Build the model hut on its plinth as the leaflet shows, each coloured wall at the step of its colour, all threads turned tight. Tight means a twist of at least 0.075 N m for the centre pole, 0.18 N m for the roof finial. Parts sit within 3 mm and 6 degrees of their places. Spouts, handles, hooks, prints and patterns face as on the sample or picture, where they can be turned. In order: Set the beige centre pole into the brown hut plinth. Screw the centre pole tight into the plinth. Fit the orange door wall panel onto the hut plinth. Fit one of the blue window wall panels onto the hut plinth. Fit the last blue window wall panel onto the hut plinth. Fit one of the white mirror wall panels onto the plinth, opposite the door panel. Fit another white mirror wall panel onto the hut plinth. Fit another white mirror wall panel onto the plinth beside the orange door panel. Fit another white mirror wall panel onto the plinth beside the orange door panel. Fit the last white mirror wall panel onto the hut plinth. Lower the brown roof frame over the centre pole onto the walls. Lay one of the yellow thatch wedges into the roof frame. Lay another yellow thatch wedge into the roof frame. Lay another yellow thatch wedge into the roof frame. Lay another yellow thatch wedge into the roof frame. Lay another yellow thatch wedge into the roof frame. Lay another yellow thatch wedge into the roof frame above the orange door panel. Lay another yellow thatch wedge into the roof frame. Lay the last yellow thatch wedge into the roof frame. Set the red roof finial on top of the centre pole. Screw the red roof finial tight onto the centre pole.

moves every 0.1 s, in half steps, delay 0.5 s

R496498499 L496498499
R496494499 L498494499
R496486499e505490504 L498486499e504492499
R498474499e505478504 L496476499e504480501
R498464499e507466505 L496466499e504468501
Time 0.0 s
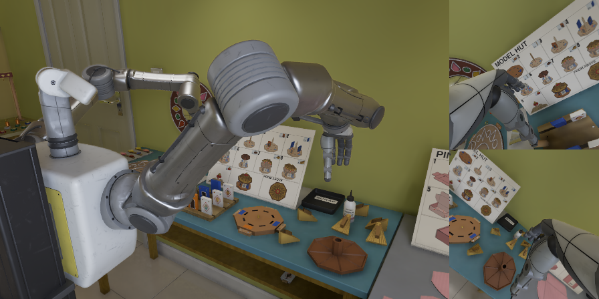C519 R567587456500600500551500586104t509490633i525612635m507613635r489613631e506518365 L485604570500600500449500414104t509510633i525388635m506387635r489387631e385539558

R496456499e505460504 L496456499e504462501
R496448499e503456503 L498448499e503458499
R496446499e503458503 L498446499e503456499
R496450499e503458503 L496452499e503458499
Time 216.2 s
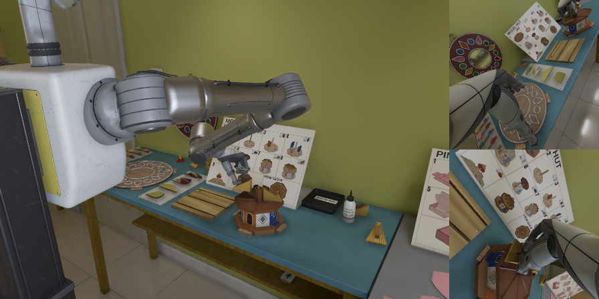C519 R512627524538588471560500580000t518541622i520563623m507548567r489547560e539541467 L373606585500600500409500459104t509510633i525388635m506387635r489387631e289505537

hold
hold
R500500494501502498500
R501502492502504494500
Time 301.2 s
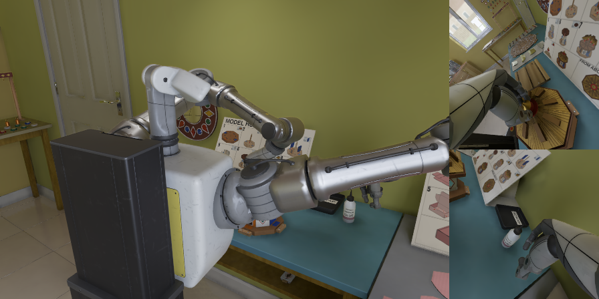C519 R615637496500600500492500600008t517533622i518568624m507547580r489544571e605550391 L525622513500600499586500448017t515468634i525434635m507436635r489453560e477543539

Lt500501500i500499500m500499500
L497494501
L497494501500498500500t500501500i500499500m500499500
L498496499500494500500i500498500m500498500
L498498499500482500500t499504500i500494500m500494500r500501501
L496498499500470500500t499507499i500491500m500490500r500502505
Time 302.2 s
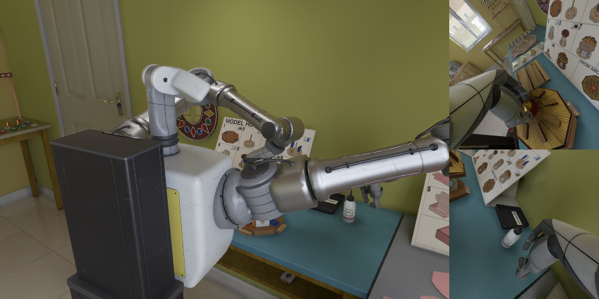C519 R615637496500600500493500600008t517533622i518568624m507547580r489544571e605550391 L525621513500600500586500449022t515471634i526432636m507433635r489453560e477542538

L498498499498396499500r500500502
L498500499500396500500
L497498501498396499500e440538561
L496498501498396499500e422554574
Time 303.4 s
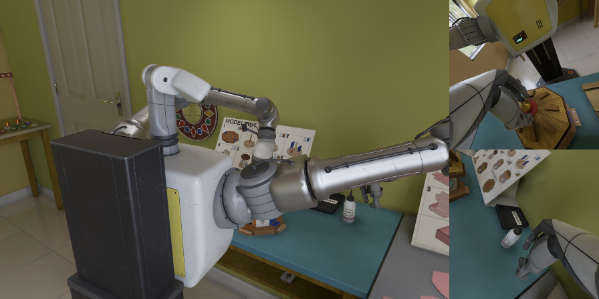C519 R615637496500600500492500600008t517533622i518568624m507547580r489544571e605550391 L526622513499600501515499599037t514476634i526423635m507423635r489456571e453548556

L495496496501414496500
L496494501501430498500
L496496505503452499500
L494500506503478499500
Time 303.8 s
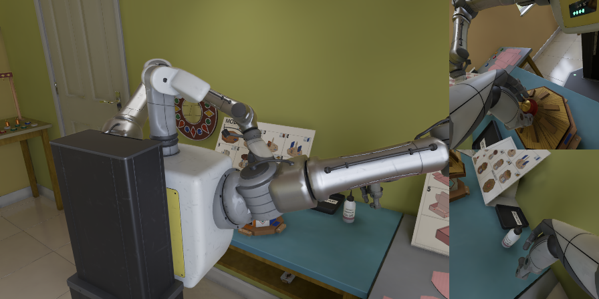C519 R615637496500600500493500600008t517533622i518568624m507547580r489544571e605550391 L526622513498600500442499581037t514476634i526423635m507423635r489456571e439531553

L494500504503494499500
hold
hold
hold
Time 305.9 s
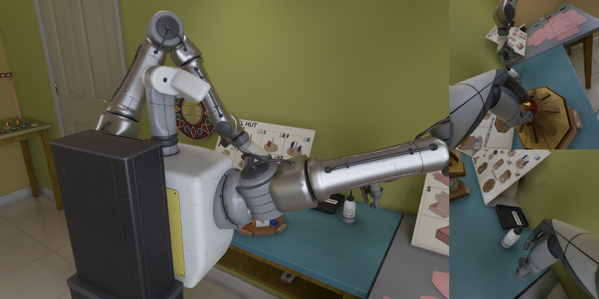C519 R615637496500600500493500600008t517533622i518568624m507547580r489544571e605550391 L526622513500600500402500521022t515470634i526432636m507432635r489456571e455498511

Lt501486496r500500497
Lt501486496i499508497m499508497r500500497
L496500499500508500500t501486496r500500497
L497500497500528500500t501486497r500500497
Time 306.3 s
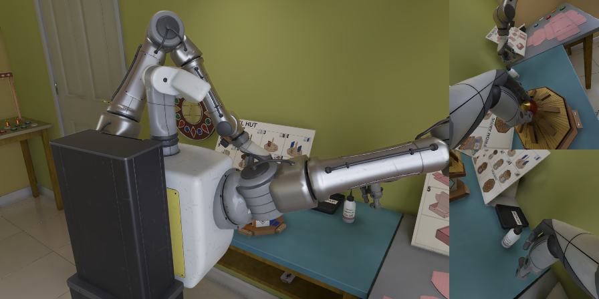C519 R616637495500600500493500600008t517533622i518568624m507547580r489544571e605550391 L526622513500600500402500521019t515470634i526435636m507434636r489456571e455498511

L497500497498550499500t501486496i498507498r500499497
L497500497498566499500t501485496i498506498r500499497
L496500501500574500500t501485496i499505499m500506498r500499497e420670692
L497498503500584500500t501485496i499504499r500499498e455690656
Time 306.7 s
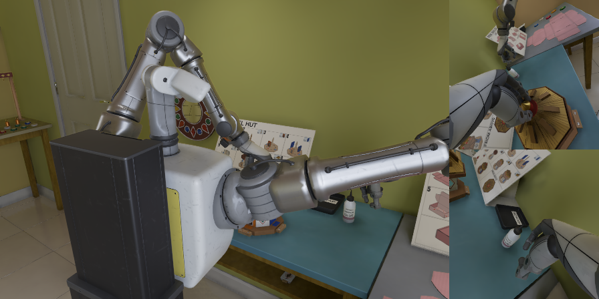C519 R615637496500600500493500600008t517533622i518568624m507547580r489544571e605550391 L526622513500600500402500521018t515469634i526436635m507434635r489456566e455498511

L497498501498594499500t501485496i499506498e501674604
L498498499496600499500t501486497r500499499
L499498497496602501500t500487497e567602522
L499500497497602501500t500487497m500508497
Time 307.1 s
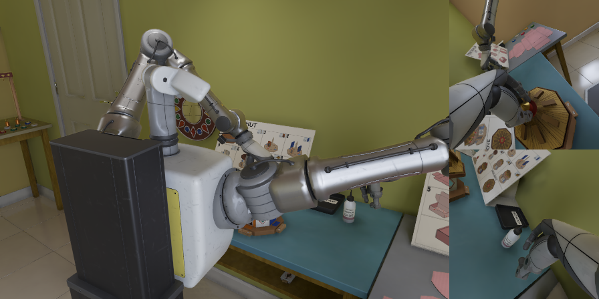C519 R615637496500600500493500600008t517533622i518568624m507547580r489544571e605550391 L526622512499600501418499558017t515469634i525437635m506435635r489455562e443511536

L499500496499602502500t500488496e592552482
L498498495499602502500t500488496
L498498495501600503500t500488496e588524463
L498498495502600501500t500487496e584504456
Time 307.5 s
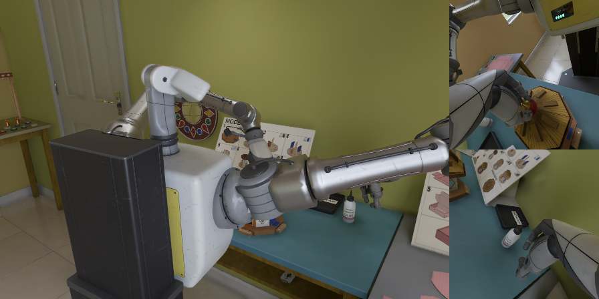C519 R616637495500600500493500600008t517533622i518568624m507547580r489544571e605550391 L526622513501600501474499597017t516468634i526435636m506434636r489454560e440545560

L498498495502602501500t500487497e576496453
L498498495502602501500t500487497e568488452
L498498495502602501500t500487497e557448442
L498498495504602501500t500487496e547422434
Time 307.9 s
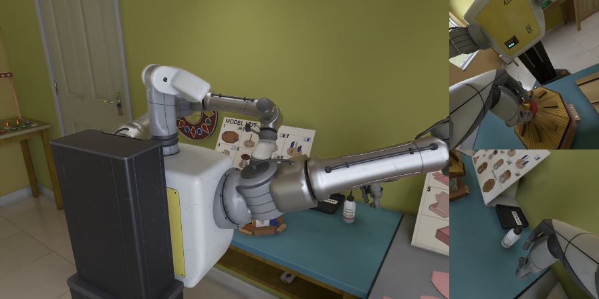C519 R616637496500600500493500600008t517533622i518568624m507547580r489544571e605550391 L525622513501600499547500588017t516468634i526435635m506434636r489454560e456558558

L497498497504600501500t500487496e535436445
L497498497502584501500t500487496e521454461
L497498497502564501500t500487497
L495498496502536501500t500487497e507488488
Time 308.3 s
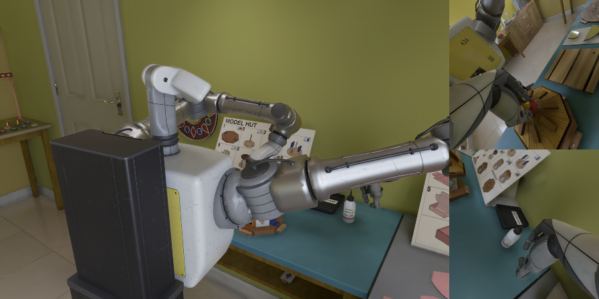C519 R616637496500600500493500600008t517533622i518568624m507547580r489544571e605550391 L526622513501600499594499533017t515468634i526436635m506434636r489454560e471558550

L495498496500514500500t500486496
Lt500486496
Lt500486496
L497498497t499488497i499505498m500506497
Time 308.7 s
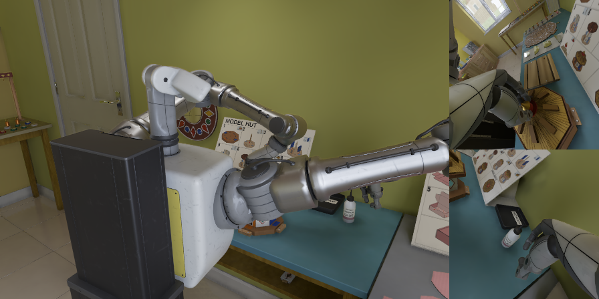C519 R616637495500600500493500600008t517533622i518568624m507547580r489544571e605550391 L526622513500600500595500467017t515468634i526436635m506435636r489454560e477544540

Lt500495499i499502499m500503499
Lt500501500i500499500m500500501
L497498497500498500500m500499500
Lt500501500
L497498497500496500500t500501500i500499500m500499499
L496496499500492500500t500502500i500498500m500498500
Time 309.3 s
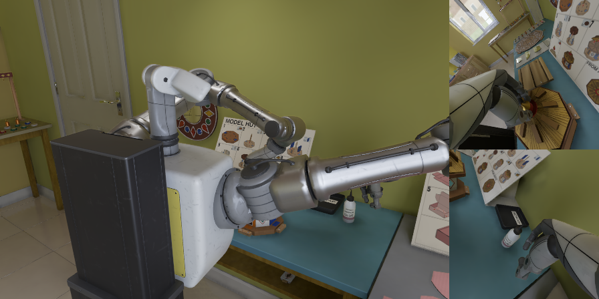C519 R615637496500600500493500600008t517533622i518568624m507547580r489544571e605550391 L526622513500600500590500457018t515469634i526435635m506434636r489454560e477543539

L496496499500480500500t499505500i500493500m500493500r500501502
L496498499500464500500t499507500i499489500m500491500r500501506
L498500499500436500500t499504500i499492500r500503507e500502500
L498498499500408500500t500501500m501497500r500502507
L498498499500394500500t500499500r500501505e481500517
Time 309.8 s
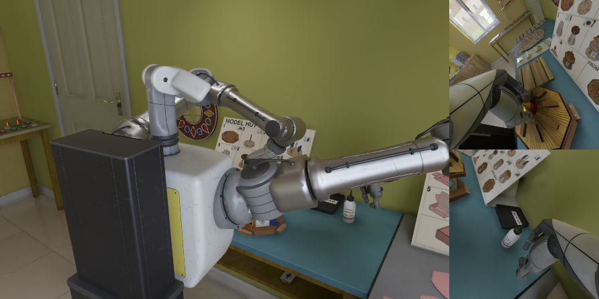C519 R615637496500600500493500600008t517533622i518568624m507547580r489544571e605550391 L526622513500600500591500458021t515471634i526434636m506433636r489454560e477543538

L496498501500390500500
L496498499500390500500t500499500
L498498499499390497500r500500501e435532562
L498498499499390497500e417554576
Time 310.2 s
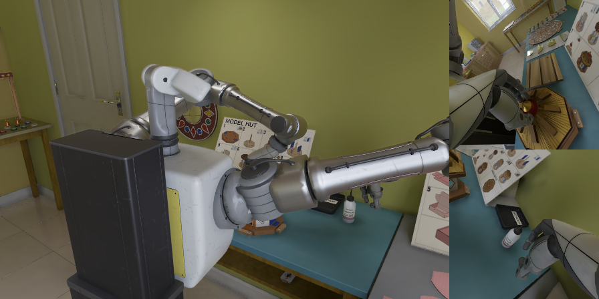C519 R615637495500600500493500600008t517533622i518568624m507547580r489544571e605550391 L525622512500600500599500486037t514477634i525423636m506424636r489456566e477543538

L496498501498388499500e407548571
L497498501498390499500
L498498499499390497500e411468523
L499496497499388497500e417432500
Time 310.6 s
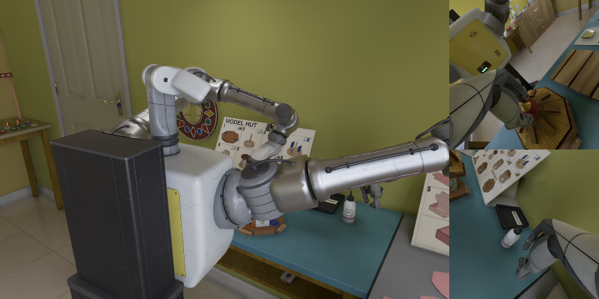C519 R615637496500600500493500600008t517533622i518568624m507547580r489544571e605550391 L525622512500600501579500562036t514476634i525423636m507424636r489457571e470542544

L496496499499390497500e435400473
L496498499499396496500
L498498499501402496500
L497498497501414498500
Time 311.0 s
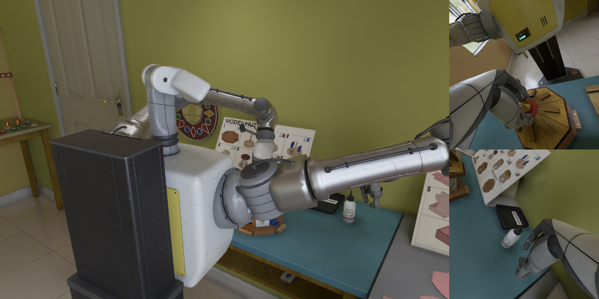C519 R615637496500600500493500600008t517533622i518568624m507547580r489544571e605550391 L526622512499600501519499598036t514475634i525423636m507424636r489457571e451548557

L497496497501430498500
L495494502501452496500
L494496504503476497500
hold
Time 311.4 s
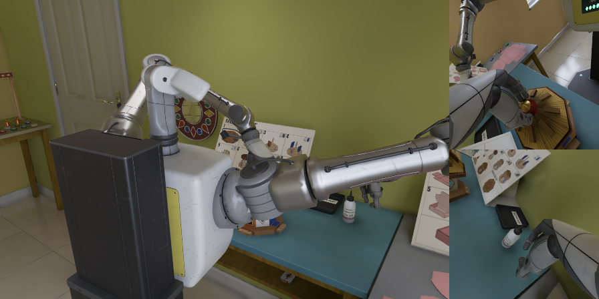C519 R615637496500600500493500600008t517533622i518568624m507547580r489544571e605550391 L526622512499600500434499575036t514475634i525423636m507424636r489457571e439527551

hold
L498498499
hold
Lt500498500i500502500m500502500
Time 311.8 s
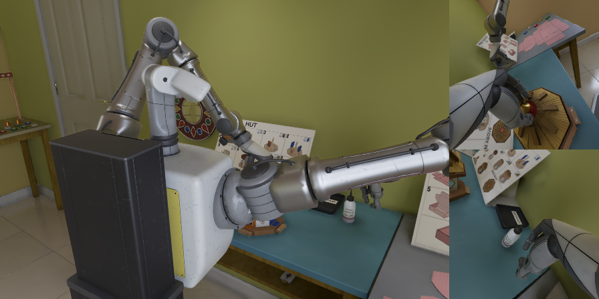C519 R616637495500600500493500600008t517533622i518568624m507547580r489544571e605550391 L526622512499600499406500535036t514475634i525423636m507424636r489457571e450502521

Lt501495500i500505500m500506500
L497500501t501495500i500505500
Lt501495500i500505500m500506500
L496500499t501496500i500505500m500506500
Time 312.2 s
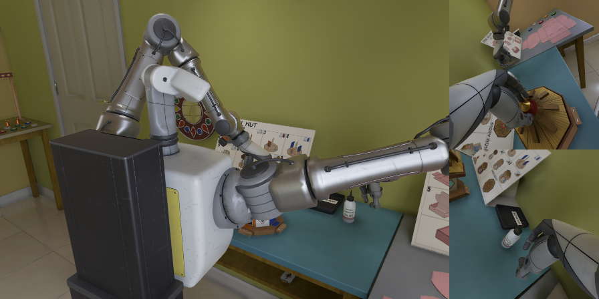C519 R615637496500600500492500600008t517533622i518568624m507547580r489544571e605550392 L526622513500600500404500529036t514475634i525423636m507424636r489457571e452500517

Lt500501500i500505500m500506500
Li500506500m500503500
Li500506500m500500499
Li500506500
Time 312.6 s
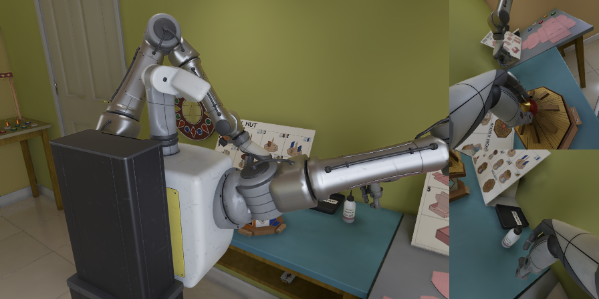C519 R615637495500600500493500600008t517533622i518568624m507547580r489544571e605550391 L526622512500600500404500529029t515472634i525426636m507428636r489457571e452500517

Lt501494499i500502499m500504499
Lt501489498i499504498m499507498r500500497
Lt501488497i499505497m499508497
Lt501490498r500500497
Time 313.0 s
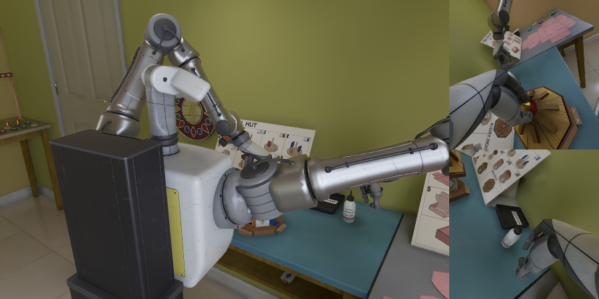C519 R615637495500600500493500600008t517533622i518568624m507547580r489544571e605550391 L526622513500600500404500529022t515471634i525433636m507433636r489457571e452500517

Lt500490497r500500497
L498498499500502500500t500490498r500500497
L497500497500520500500t500490498r500500497
L497500497498540499500t500490498r500499497
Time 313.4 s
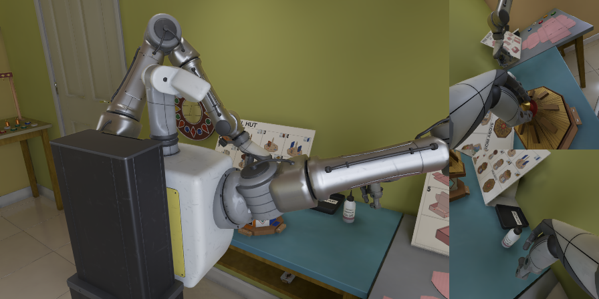C519 R615637496500600500493500600008t517533622i518568624m507547580r489544571e605550391 L526622513500600500404500529019t515469634i526435636m507434636r489457570e452500517

L496500499498558499500t500489497i499504499m500506498r500499497
L497500501500568500500t500487496r500499497e427668678
L497498503500576500500t501485496i499504499m500506498r500499498e458678640
L497498501498588499500t500486496i499506498m500507497e500662594
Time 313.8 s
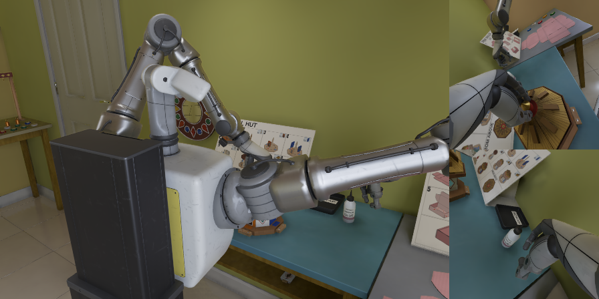C519 R616637495500600500493500600008t517533622i518568624m507547580r489544571e605550391 L526622512500600501405500532018t515469634i526436635m506435635r489457566e452501518

L498498499497596501500t500487497m500509497r500498499
L499498497497600501500t500488497e566604524
L499498497497602501500t500488497e584572498
L497498497497604501500t500488497m500509496
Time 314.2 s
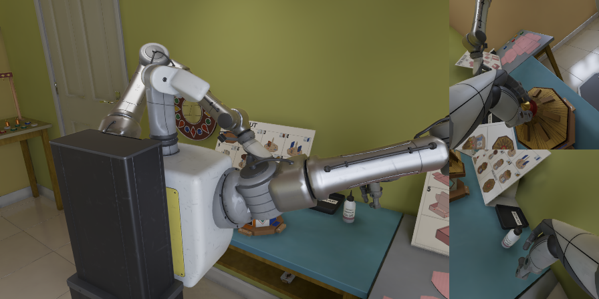C519 R615637496500600500493500600008t517533622i518568624m507547580r489544571e605550391 L526622512500600501428499570017t515469634i526435635m506435635r489455562e438522547

L497498497499604502500t499488497e593540472
L499498497502602501500t499487496
L499498497502602501500t499487496e584506456
L497498497501602503500t499487496e577492451
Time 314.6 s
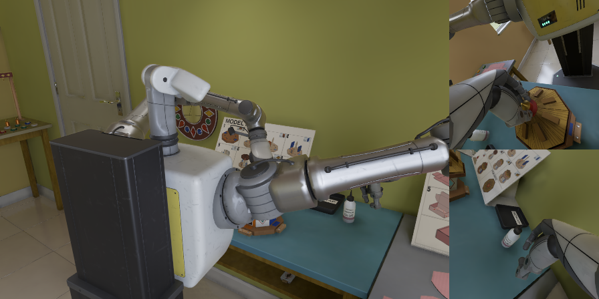C519 R616637496500600500493500600008t517533622i518568624m507547580r489544571e605550391 L526622513500600501491499600017t515468634i526435635m507434636r489453561e443550560

L498498495501602503500t499488496i499506498e566484452
L499498496502602501500t499487496e556452444
L497498497503602499500t499487497e544424437
L497498497503602499500t499487497e532434446
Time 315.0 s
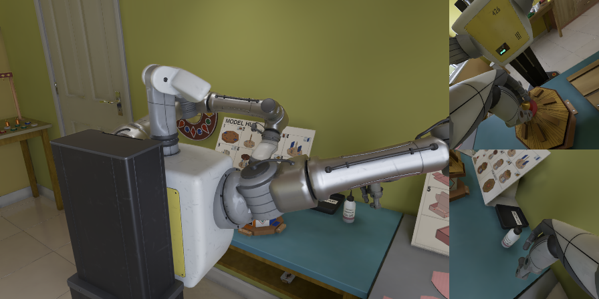C519 R616637496500600500493500600008t517533622i518568624m507547580r489544571e605550391 L525622513501600500562499578017t515468634i526435635m507434636r489453561e461559556

L497498497502596501500t499487497e521454461
L497498497502576501500t499487497
L497498497502552501500t499487496
L497498497502528501500t499486496e505496493
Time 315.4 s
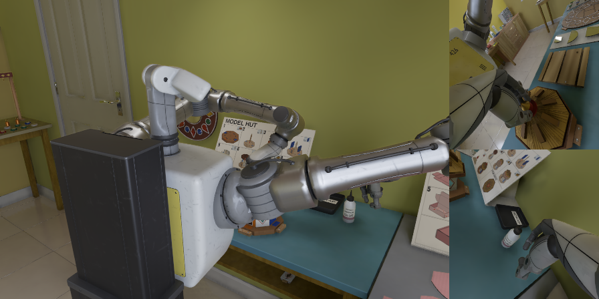C519 R616637496500600500493500600008t517533622i518568624m507547580r489544571e605550391 L526622513501600499597500524017t515469634i526436635m507434635r489453561e473554547

Lt499486496
Lt499486497i499505499
Lt499487497
Lt499491498i499503499m499506498
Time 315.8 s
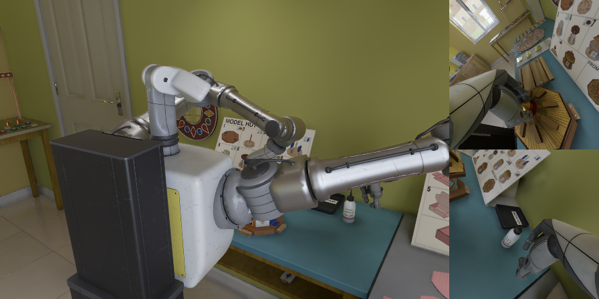C519 R615637495500600500493500600008t517533622i518568624m507547580r489544571e605550391 L525622513500600499591500458017t515469634i526436635m507435635r489453561e477544539

Lt500498499i500501499m500501499
Lt500501500i500500499m500499500
Li500499500
L497496497501498498500t500501500m500499500
L496496499501494498500i500499500
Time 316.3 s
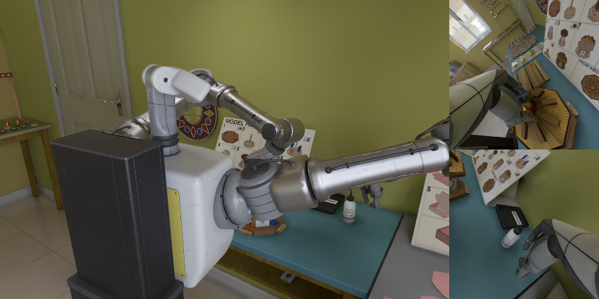C519 R616637496500600500493500600008t517533622i518568624m507547580r489544571e605550391 L526622513500600500585500447017t515469634i526436635m507435635r489453561e477543539

L496498499500488500500t499504500i500497500m500497500
L498498499500476500500t499506500i500490500m500491500r500502504
L498498499500456500500i499490500r500501506
L498498499498428499500i499494500r500501506e502502501
L496498499498408499500t500499500r500501506
L496498499500400500500t500499500e484500514
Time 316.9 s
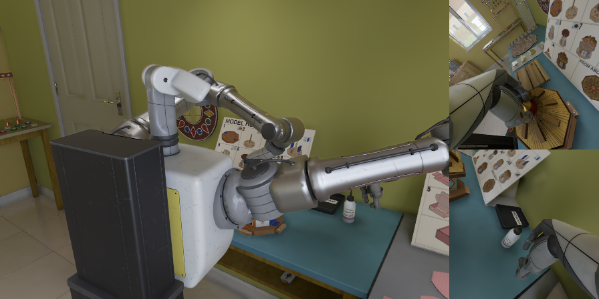C519 R615637495500600500493500600008t517533622i518568624m507547580r489544571e605550391 L525622513500600500586500449022t515471634i526433635m507432636r489453561e477543539

L496498501500398500500r500501503
L498496499498398499500e465496526
L498498499498396499500e450512544
L498498499498396499500e431546569
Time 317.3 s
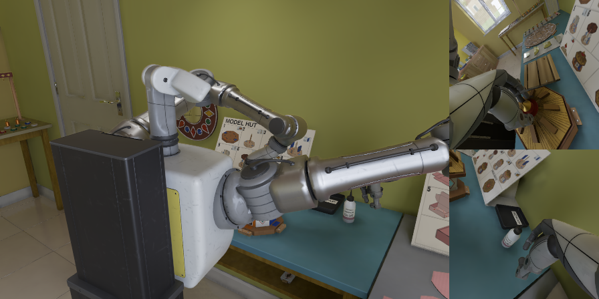C519 R615637495500600500493500600008t517533622i518568624m507547580r489544571e605550391 L525622513500600500596500472036t514476634i526424635m507424636r489455565e477543539

L496498501498398499500e419550571
L497498503499396497500e413532558
L498498499499396497500
L497498497499398497500
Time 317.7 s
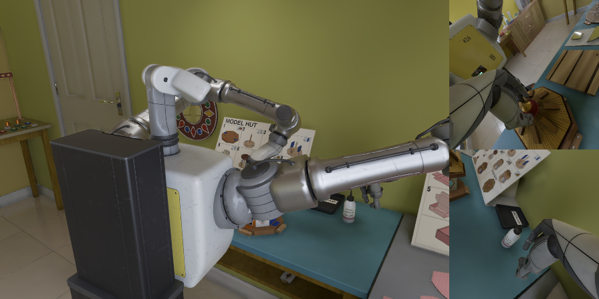C519 R616637496500600500493500600008t517533622i518568624m507547580r489544571e605550391 L525622512500600501585500552036t514476634i525423635m507423636r489456571e472542543

L496496499499398497500e425440501
L498498499499396497500
L498498499501398498500e469376438
L496498499501404498500
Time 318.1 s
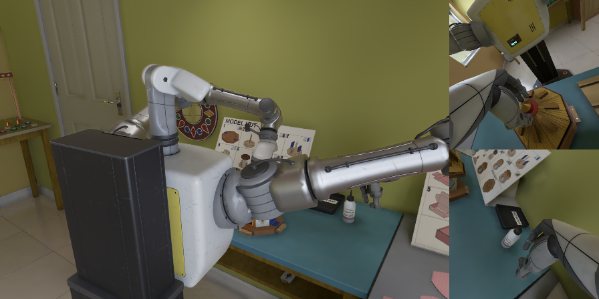C519 R615637496500600500492500600008t517533622i518568624m507547580r489544571e605550391 L526622513499600501525499597036t514476634i525423635m507423636r489456571e455549555

L497496497501412496500
L497496497501426496500
L495494502503442499500e577410339
L496496505503466499500
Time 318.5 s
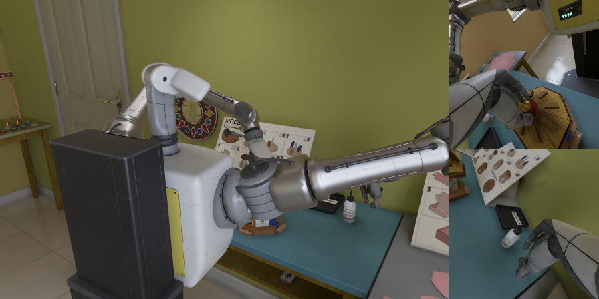C519 R615637495500600500493500600008t517533622i518568624m507547580r489544571e605550391 L526622512499600500450499587036t514476634i525423635m507423636r489456571e440536556

L494498504
hold
hold
Lt500498500i500501500m500502500
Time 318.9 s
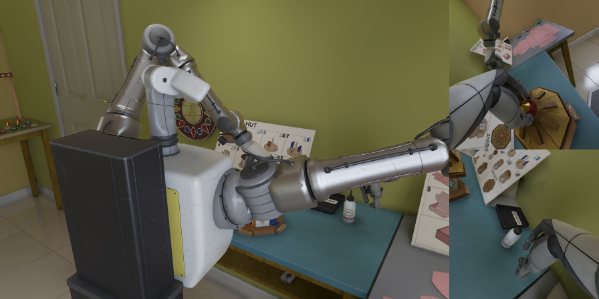C519 R616637495500600500493500600008t517533622i518568624m507547580r489544571e605550391 L526622512499600499408500539036t514476634i525423635m507423636r489456571e448505526

Lt501495500i500505500m500506500
L498500499
Lt501496500i500505500m500506500
Lt501496500i500505500m500506500
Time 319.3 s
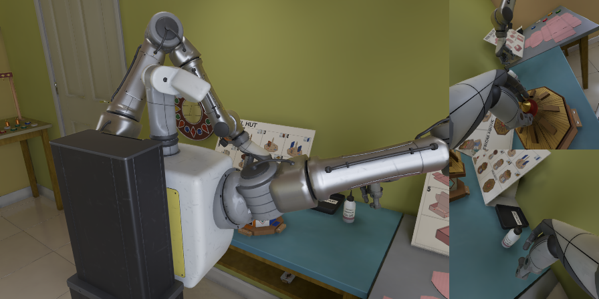C519 R615637496500600500493500600008t517533622i518568624m507547580r489544571e605550392 L526622513500600499403500525036t514476634i525423635m507423636r489456571e454499514

Lt501496500i500505500m500506500
Lt500501500i500505500m500506500
Li500505500m500501499
Lt500496499i500501499m499503498
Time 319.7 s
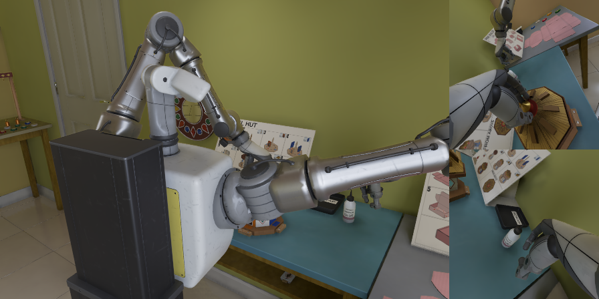C519 R615637495500600500493500600008t517533622i518568624m507547580r489544571e605550391 L526622512500600500403500525029t515472634i525426635m507427636r489456571e454499513

Lt501489498i500502499m499505498r500500499
Lt501487497i499503499m499506498r500500497
Lt501489497i499504499m500506498
Lt501490498r500500497
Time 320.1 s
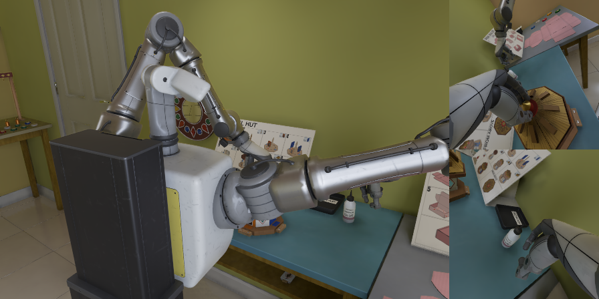C519 R615637496500600500493500600008t517533622i518568624m507547580r489544571e605550391 L526622513500600500403500525021t515470634i526433636m507434636r489456571e454499513

Lt501490498r500500497
L497500497t501490498r500500497
L497500497500518500500t501490498r500500497
L498500495500540500500t501489497i499505498r500499497
